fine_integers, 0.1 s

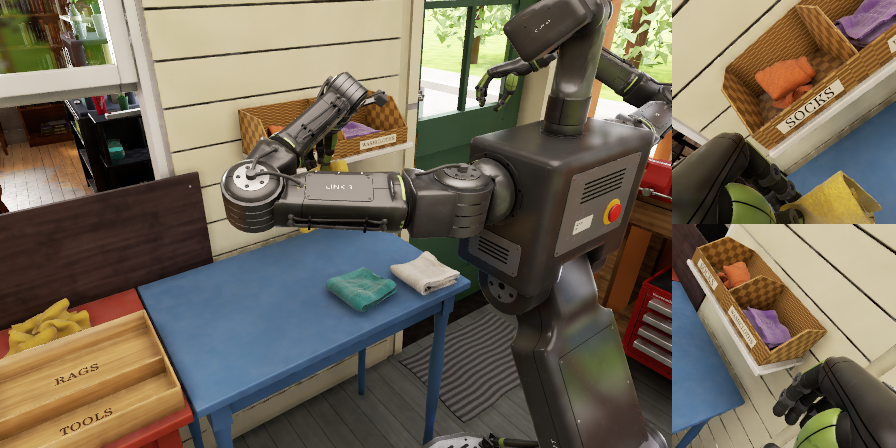R 426 -307 1236, 20 16 -97, 79 56 25, 25, tips 15 27 125, 21 66 125, 4 67 125, -13 67 121, -28 69 109. L 441 231 1170, 12 0 -99, -99 -2 -12, 1, tips 17 -35 125, 22 -51 126, 5 -51 126, -12 -47 122, -27 -49 109. Base. Camera -411 733 1536, 75 -48 -46, -54 -84 -2
42595,-30710,123612,13849,26788,3543,2461,1499,2683,12468,2084,6637,12516,407,6650,12530,-1290,6712,12108,-2762,6881,10907,44129,23149,117046,-21780,21406,-1277,79,1653,-3511,12491,2236,-5072,12583,457,-5108,12591,-1239,-4744,12159,-2721,-4898,10874,0,0,0

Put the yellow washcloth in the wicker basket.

42602,-30729,123612,13873,26776,3544,2464,1470,2613,12473,2084,6667,12516,409,6645,12533,-1294,6717,12105,-2757,6834,10912,44657,20369,119339,-21594,21412,-1489,0,1931,-6957,10897,1892,-3205,11710,493,-4082,12048,-1235,-4797,12147,-2724,-4936,10872,0,-6,1
